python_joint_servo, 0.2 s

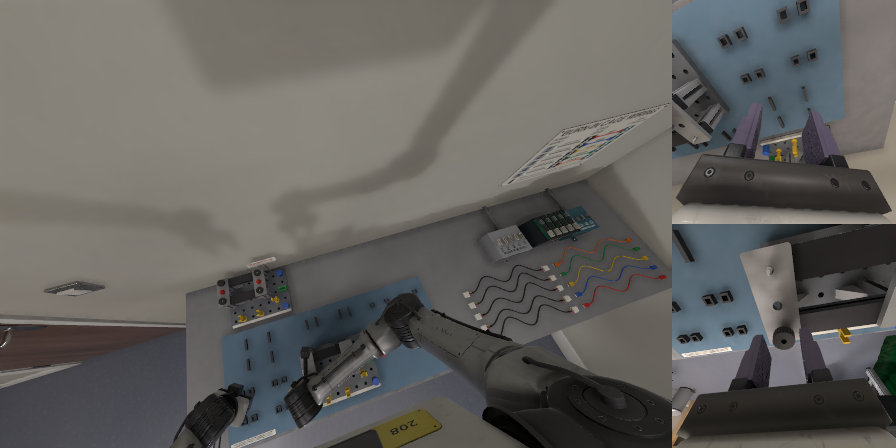R joints 25 0 -110 92 23 -84 -70, 94 104 161, 0 0 -100, -1 -100 0, 36. L joints -28 55 -37 123 19 -67 23, 132 304 196, 0 0 -100, 51 86 0, 48. Torso joints 744. Base. Camera 218 -19 1011, 41 -13 -90, -30 -95 0
right.servo_j([0.432, -0.004, -1.916, 1.605, 0.410, -1.464, -1.227])
right.gripper.move(0.036)
left.servo_j([-0.488, 0.955, -0.647, 2.152, 0.327, -1.164, 0.397])
left.gripper.move(0.048)
torso.move(0.744)
base.move(0.000, 0.000, 0.000)

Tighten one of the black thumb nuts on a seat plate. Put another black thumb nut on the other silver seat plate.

right.servo_j([0.476, 0.062, -1.922, 1.764, 0.426, -1.536, -1.231])
right.gripper.move(0.040)
left.servo_j([-0.514, 0.913, -0.616, 2.198, 0.302, -1.228, 0.504])
left.gripper.move(0.038)
